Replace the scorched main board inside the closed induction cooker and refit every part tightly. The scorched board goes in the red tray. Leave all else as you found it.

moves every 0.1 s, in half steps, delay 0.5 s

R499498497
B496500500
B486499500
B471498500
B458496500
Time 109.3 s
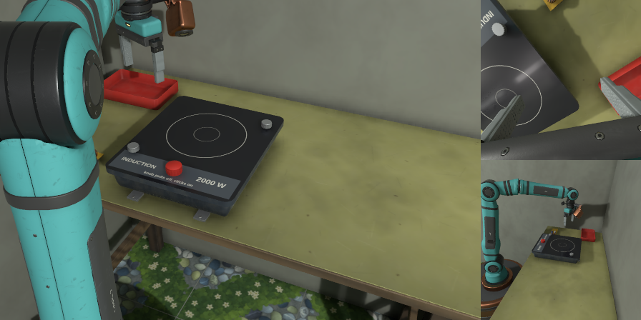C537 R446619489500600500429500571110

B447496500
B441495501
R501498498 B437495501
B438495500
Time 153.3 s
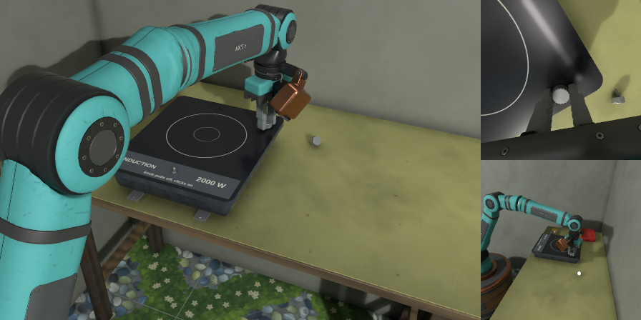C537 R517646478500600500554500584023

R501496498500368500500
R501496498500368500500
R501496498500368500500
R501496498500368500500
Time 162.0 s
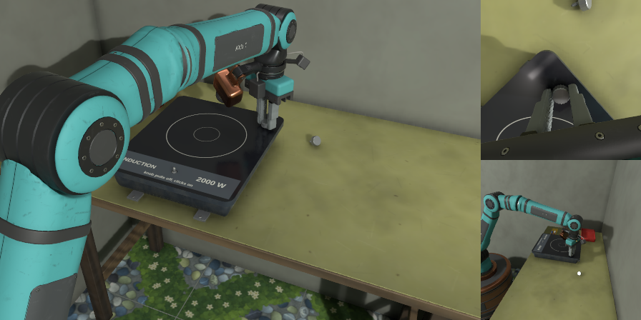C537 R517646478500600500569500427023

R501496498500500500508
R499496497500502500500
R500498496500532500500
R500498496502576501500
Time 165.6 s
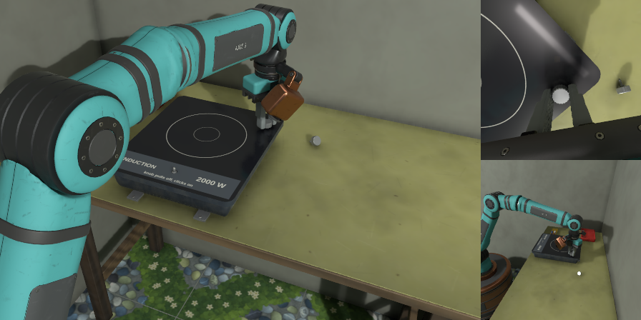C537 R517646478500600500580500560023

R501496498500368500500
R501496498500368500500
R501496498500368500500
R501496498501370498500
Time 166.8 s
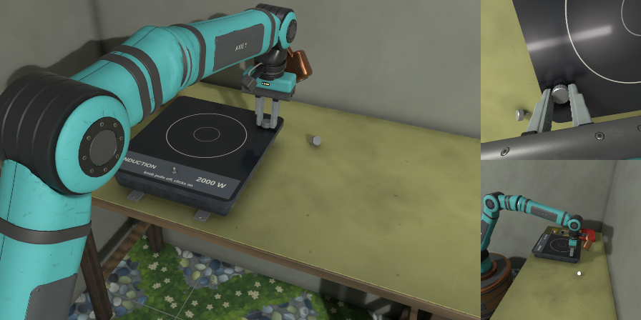C537 R517645478500600500401500515023

R501496498500368500500
R501496498500370500500
R501496498500370500500
R501496498500370500500
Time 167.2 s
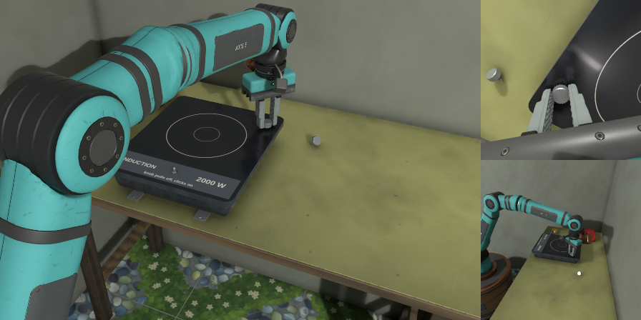C537 R517645478500600500421500439023

R501496498500368500500
R501496498500368500500
R501496498500386500500
R501496498500428500500
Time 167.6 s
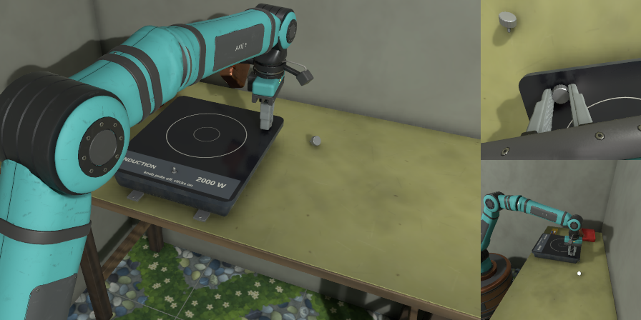C537 R517645478500600500480500402023

R501496498500468500500
hold
hold
hold
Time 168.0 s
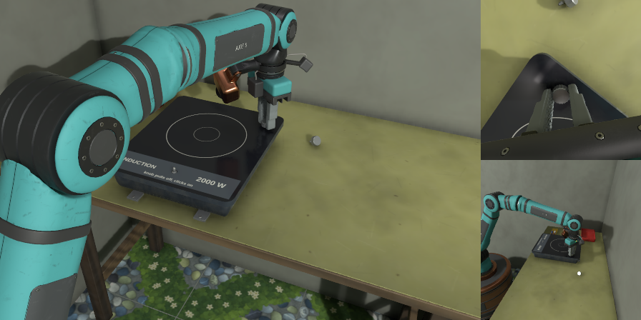C537 R517645478500600500564500423023

R501496498501502498510
R501496498501502498509
hold
hold
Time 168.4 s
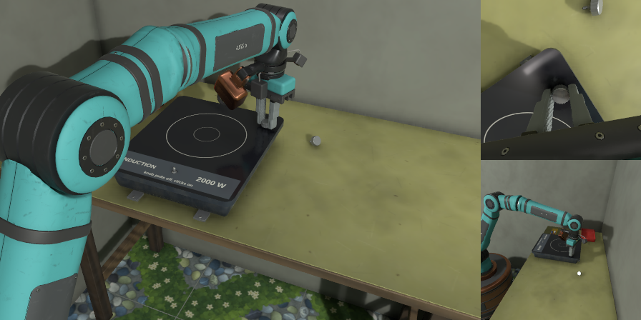C537 R517645478500600500575500433023

R499498497502516501500
R499498497502558501500
R500498496500600500500
R500496496500624500500
R501496498500630500500
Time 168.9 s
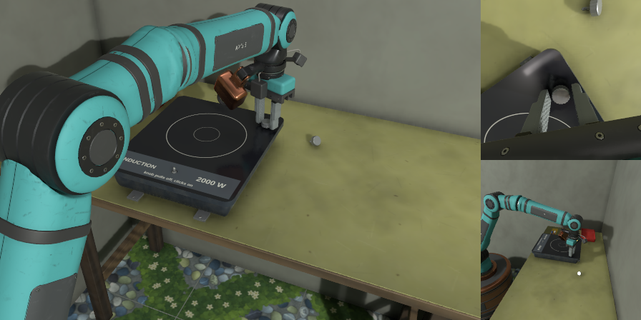C537 R517645478501600500574500433032

R501496498502632501500
R501498498502632501500
R499498497502632501500
R499496497502630501500
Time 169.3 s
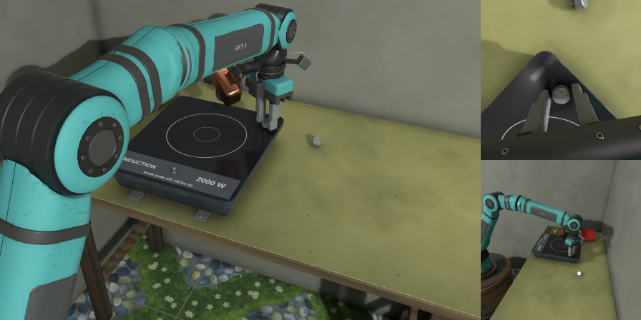C537 R517645478500600500552500414032

R499496497500630500500
R501496496500630500500
R501498498500632500500
R499498497500632500500
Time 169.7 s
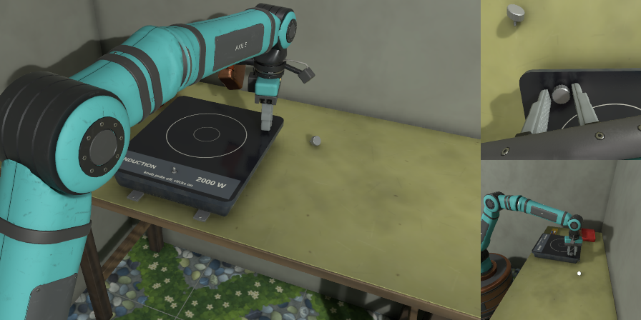C537 R517645478500600500473500404032

R499496497501632498500
R499496497501630498500
R499496497501630498500
R501498498502630501500
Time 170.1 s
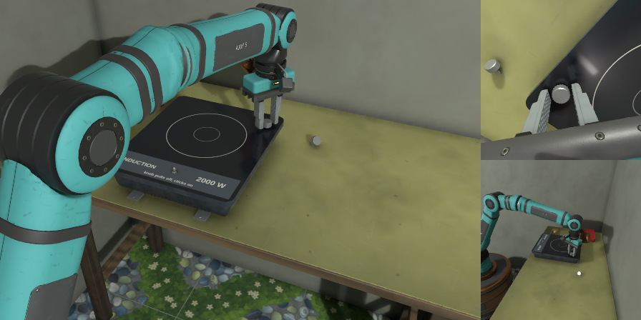C537 R517645478500600500407500463032

R501498498500632500500
R501496496500632500500
R499496497500632500500
R499496497500630500500
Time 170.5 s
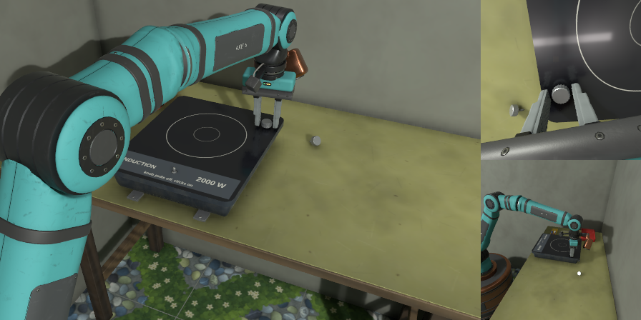C537 R517645478500600500406500533032

R499496497500630500500
R501498498500630500500
R501498498500632500500
R501498498500622500468
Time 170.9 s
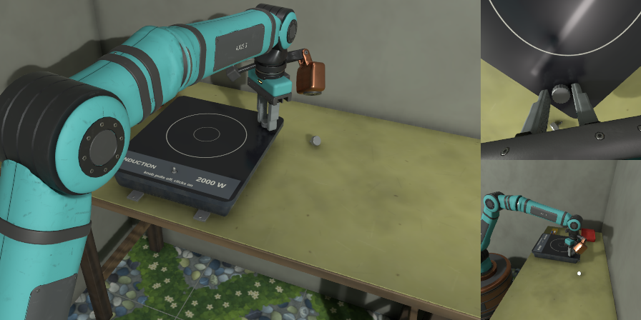C537 R517645478500600500469500595032

R499496497500582500500
R499496497
hold
R501496498500490500500
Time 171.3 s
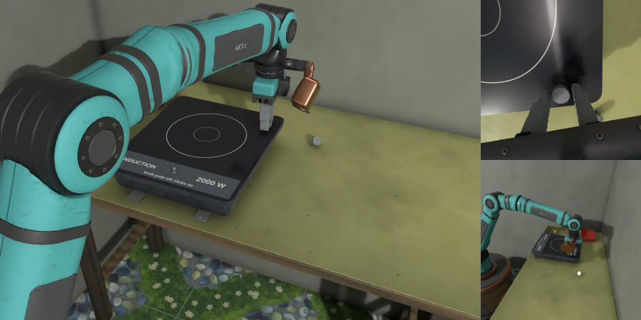C537 R517645478500600500548500588032

R501496498500450500500
R501496498500408500500
R501496498500378500500
R501496498500370500500
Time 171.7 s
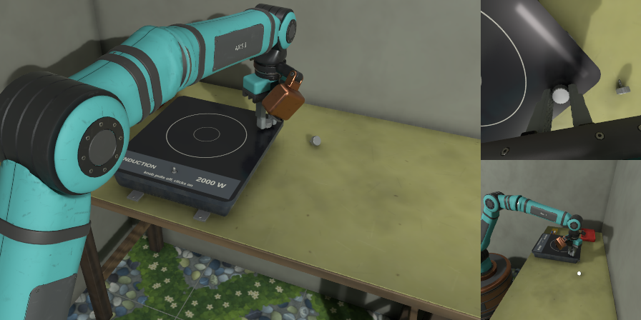C537 R517645478500600500582500558023

R499496497500368500500
R499496497500370500500
R499496497500370500500
R499496497500370500500
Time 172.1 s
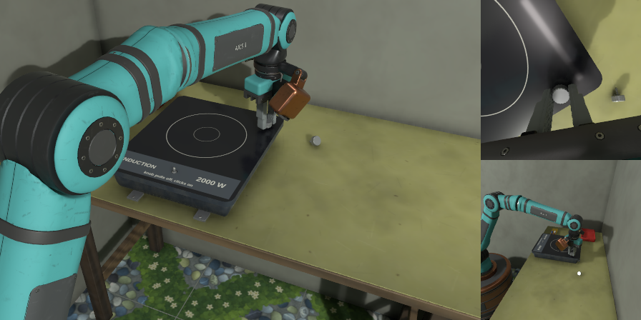C537 R517645478500600500557500582023

R499496497500368500500
R501496498500368500500
R501496498500368500500
R501496496501368498500
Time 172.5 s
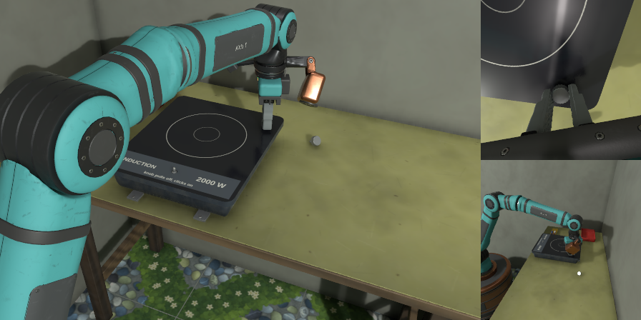C537 R517645478500600500479500598023

R501496498501370498500
R499496497501370498500
R499496497500370500500
R501496498500368500500
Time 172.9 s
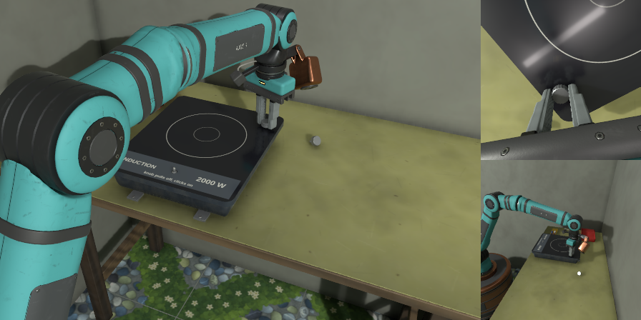C537 R517645478500600500414500552023

R501496496500368500500
R501496496500368500500
R501494496500368500500
R501494498500370500500
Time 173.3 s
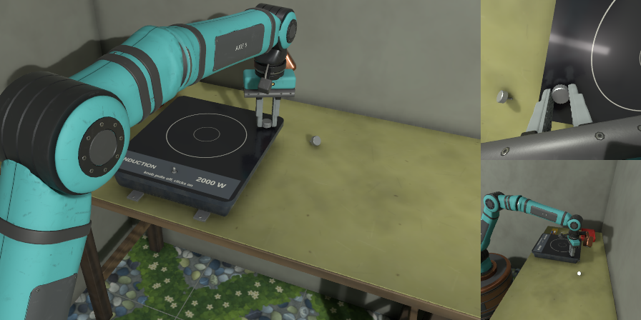C537 R517645478500600500401500483023

R501492498500370500500
R501492498500370500500
R501490498501368498500
R501494498500374500500
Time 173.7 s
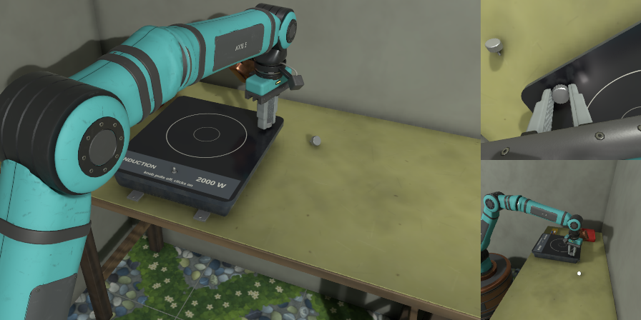C537 R517645478500600500454500411023

R499494497500410500500
R499496497500454500500
hold
hold
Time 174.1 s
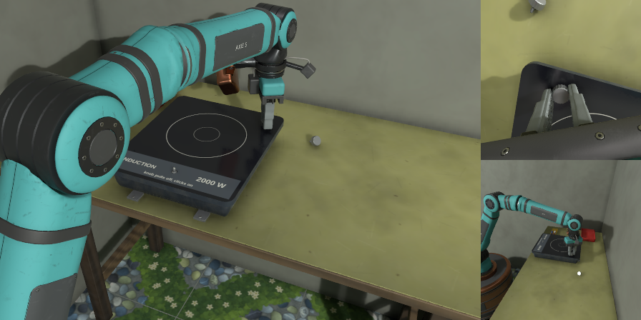C537 R517645478500600500532500405023

R501498498500500500500
R501496498
R501486498
R501472496
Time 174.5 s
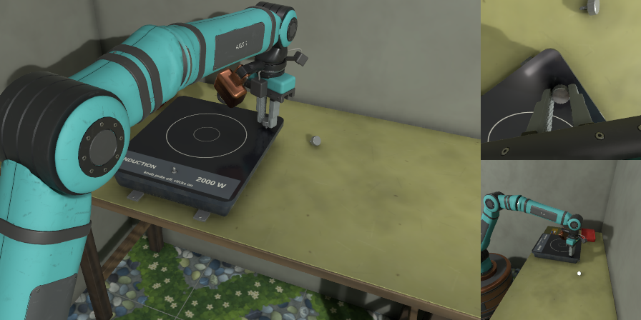C537 R517644478500600500574500432023

R510462491497506503500
R523462486493516506500
R546470476488534514500
R568480465483550521500
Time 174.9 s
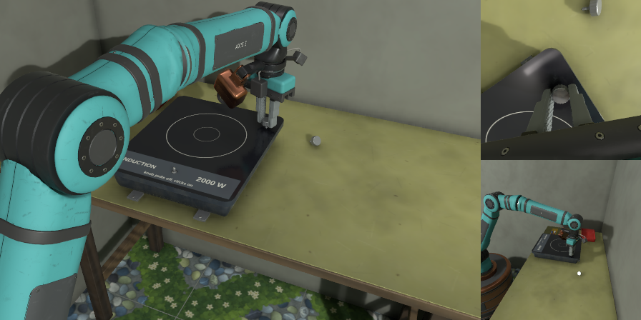C537 R517644478500600500574500433023

R581486459479564530500
R580492461481570536500
R574494465484572539500
R569494467488572540500
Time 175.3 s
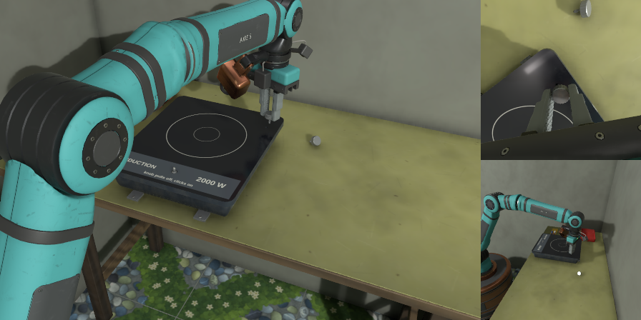C537 R519639477498600498570500429023

R568492471492574542500
R566494475497574544500
R567498477504574545500
R568504480509574542500
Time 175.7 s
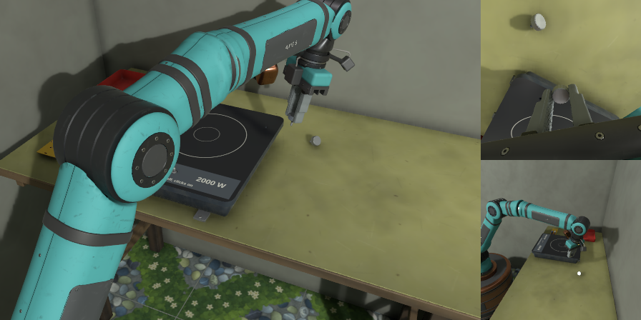C537 R533637470477597491537501407023

R567518484512574539500
R562536486517574539500
R551560492522574537500
R539578499526572532500
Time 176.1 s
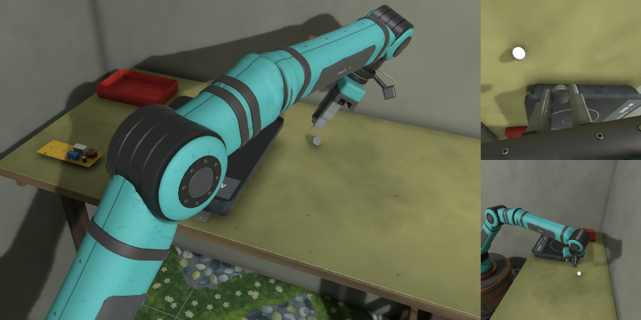C537 R545636466450587504492500400023

R523586503523560524500
R511586504516544515500
R500568504509524506500
R497548501504510501500
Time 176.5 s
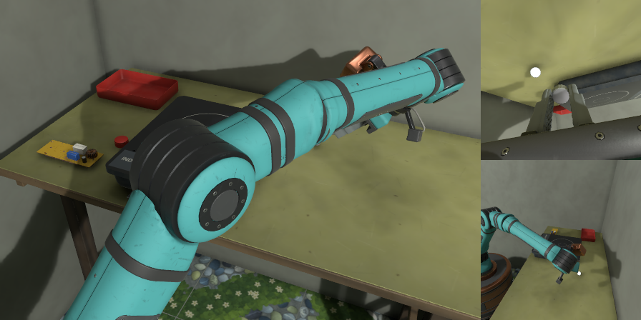C537 R558642463439568541444500417023

R497524501
R498510499
hold
hold
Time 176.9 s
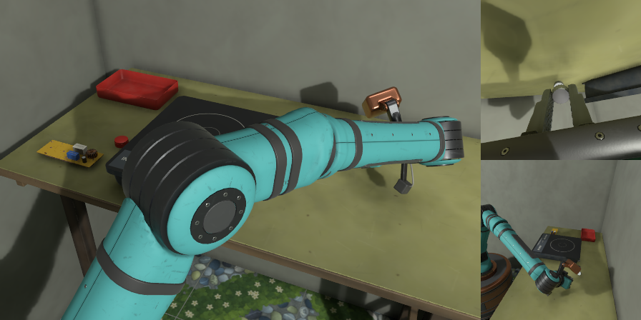C537 R561657463448555565422500438023

hold
hold
hold
R497498501
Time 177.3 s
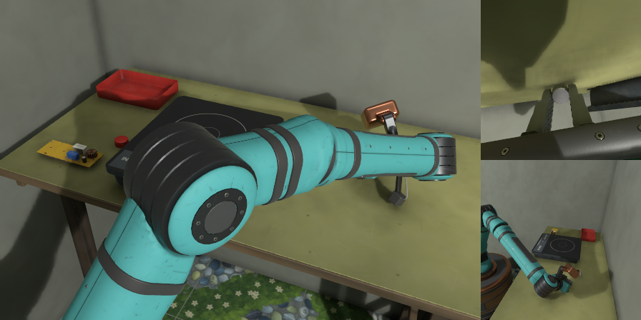C537 R561661463449555566421500439023

hold
hold
R497498501500500500513
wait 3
R500492496
R507482488
R512468481
R516452476
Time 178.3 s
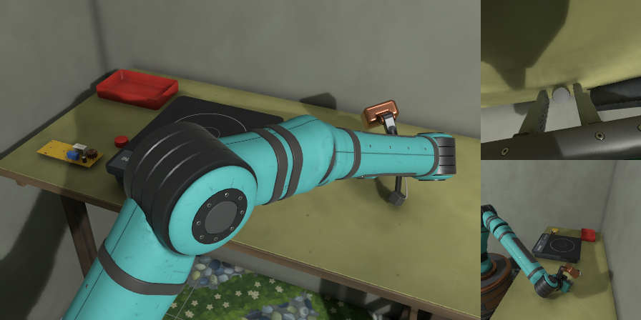C537 R561661464448554566421500439036

R513434477496500505500
R509416482486502514500
R495410485474506528500
R475418486463508539500
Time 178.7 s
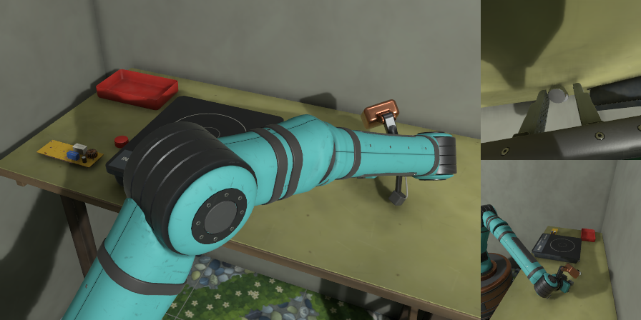C537 R562659463449554566421500439036

R450440484455510547500
R426464481448510555500
R411484480443512561488
R406496477440512564500
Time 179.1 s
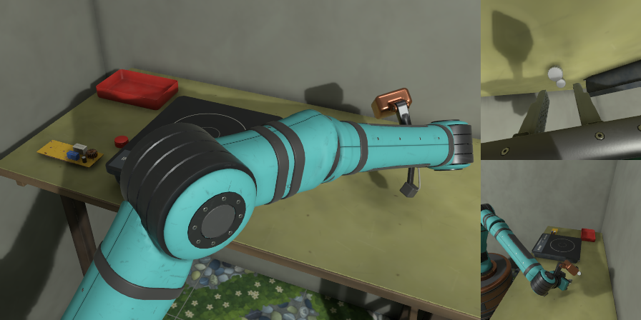C537 R565650459447555565421496439036

R406502475438512563500
R406504477438512563500
R401510478440512564500
R396520480443512561500
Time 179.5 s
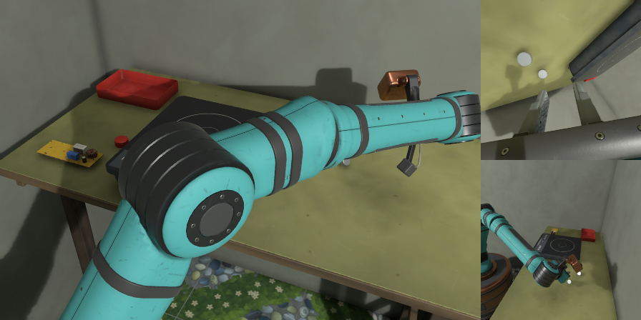C537 R556638456433553552425454452036

R399530483454510550500
R410538488470506531500
R428538491
R448534494497500503500
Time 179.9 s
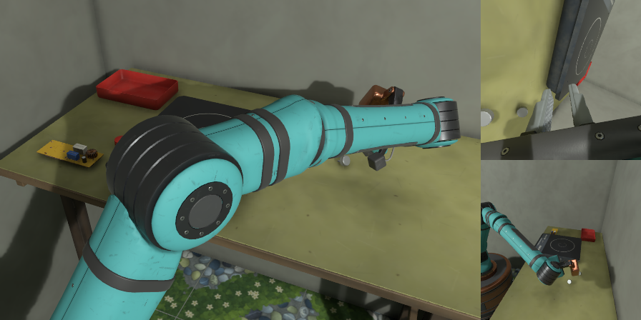C537 R541638453420543542446419479024

R469524496
R484514498
R494504500
hold
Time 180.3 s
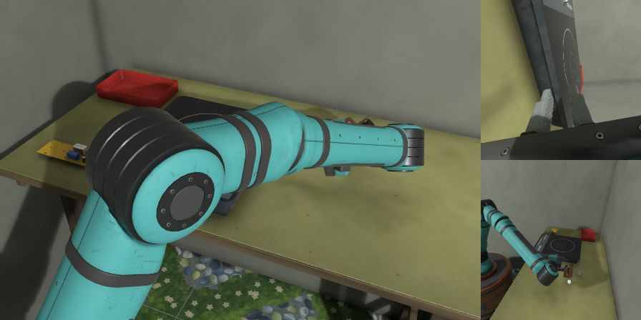C537 R522644450411526537476403509024

hold
hold
R491496501
R483496504
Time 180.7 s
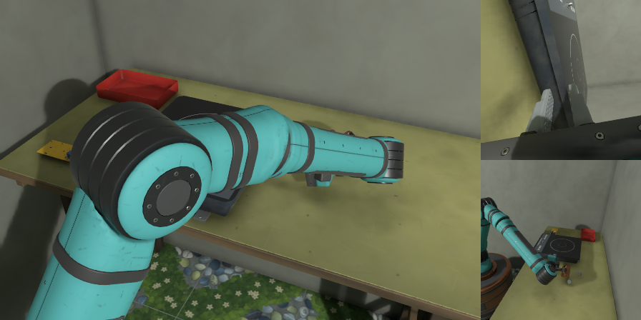C537 R517649449410526536476403509024

R478496506
R478498506
R486498503
R491496501
R496492500499500502500
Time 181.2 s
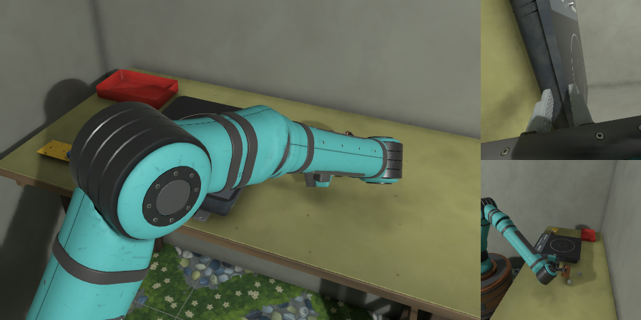C537 R516649450411526536476403509024

R498488499500500504500
R498482499503500508500
R501478498506500513500
R498474499509500516500
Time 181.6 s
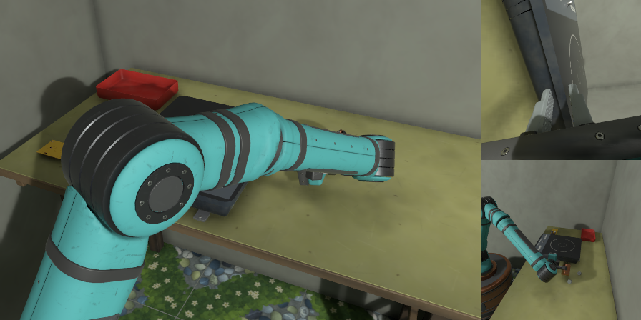C537 R513649451410526536476403509024

R499472497508500518500
R499472497508500518500
R499472497508500518500
R496478500507500516500
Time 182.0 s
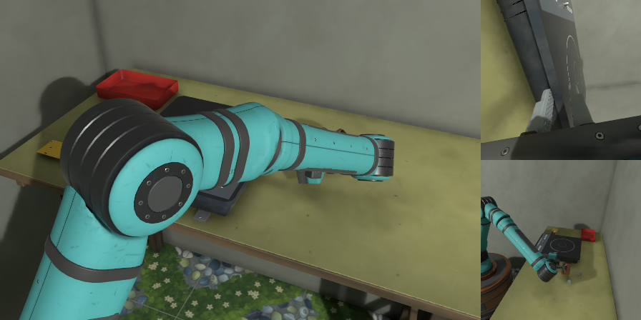C537 R512647451410523537479403509024

R492482503505500515500
R483490506504500512500
R473494509504500510500
R461496512
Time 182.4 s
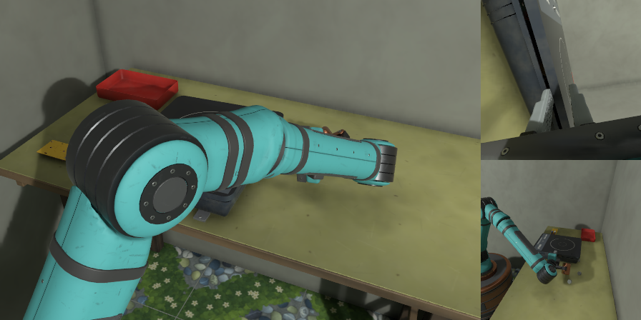C537 R512643451408511537489401504024

R453496516
R453494516
R460496514
R470498510
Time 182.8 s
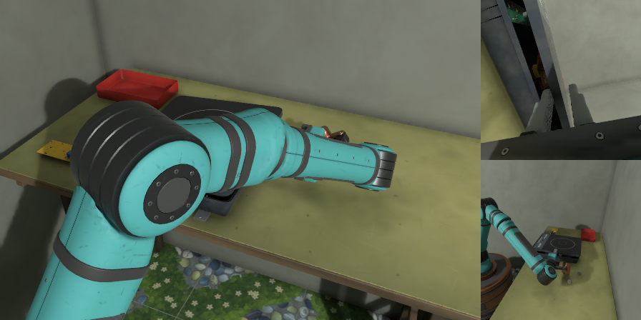C537 R511641452407503538498400501024

R477498508
R483496504
R490496503
hold
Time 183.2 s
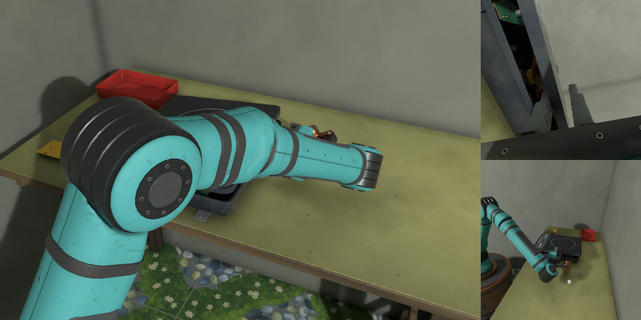C537 R504640454407500538500400500024

hold
hold
R498496499500500500476
hold
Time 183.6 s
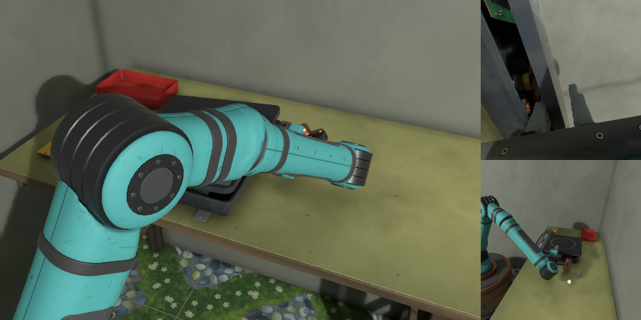C537 R501641456407500538500400500024

hold
hold
R499498497
R501502496502500501500
